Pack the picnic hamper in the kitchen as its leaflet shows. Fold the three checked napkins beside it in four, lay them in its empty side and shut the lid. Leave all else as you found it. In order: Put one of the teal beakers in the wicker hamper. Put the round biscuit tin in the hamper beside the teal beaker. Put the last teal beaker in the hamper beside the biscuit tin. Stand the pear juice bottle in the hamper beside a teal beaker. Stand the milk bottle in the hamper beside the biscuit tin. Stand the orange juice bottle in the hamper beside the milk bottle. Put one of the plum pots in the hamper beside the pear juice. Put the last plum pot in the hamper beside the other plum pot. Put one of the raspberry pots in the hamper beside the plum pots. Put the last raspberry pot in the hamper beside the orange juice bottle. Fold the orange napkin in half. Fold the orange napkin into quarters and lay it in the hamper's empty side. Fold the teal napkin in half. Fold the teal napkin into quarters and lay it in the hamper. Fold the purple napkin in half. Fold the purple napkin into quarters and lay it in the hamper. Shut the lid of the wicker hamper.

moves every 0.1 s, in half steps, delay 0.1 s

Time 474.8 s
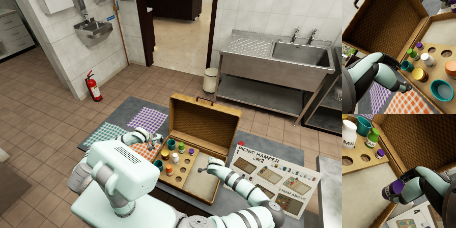C545 R548750388500600500516500599031t513515605i517559606m503558605e585689305 L469732417500600501431501428051t513493604i518429605m503429605e383713390

R444494543e469510559 L465490491
R447496543 L478492494
R447500543 L489496496
R448504545
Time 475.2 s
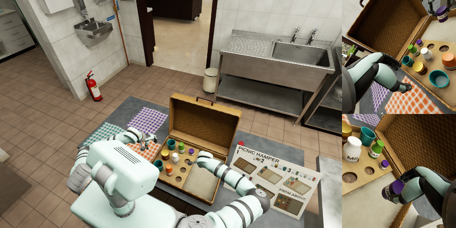C545 R536750398500600500516500599031t513515605i517559606m503558605e578692318 L461730415501600500431501428051t513493604i518429605m503429605e375710388

R451508545
R451510545t501522494i500487496m500493498
R456514544503500500500
R461520538
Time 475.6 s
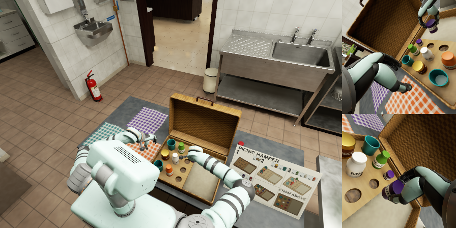C545 R525752409500600499516500599031t513515605i517559606m503558605e568696330 L461730415500600500431500428051t513493604i518429605m503429605e375710387

R471530528
R481542517
R492546506e475520507
R500544500e484516502
